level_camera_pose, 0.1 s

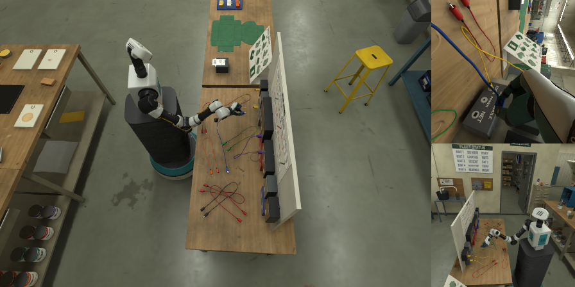R 118 1404 995, 77 64 0, -4 4 100, 3, tips 15 34 124, 16 59 125, 7 45 63, -10 43 56, -22 42 50. Base. Camera 1562, -4 88 47, 100 5 0
R530851499577564500496504600003t500500500i500500500m500500500r500500500l500500500 B500500500

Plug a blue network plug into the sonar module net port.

R538863497576564497498506600000t505534484i507466481m500500501
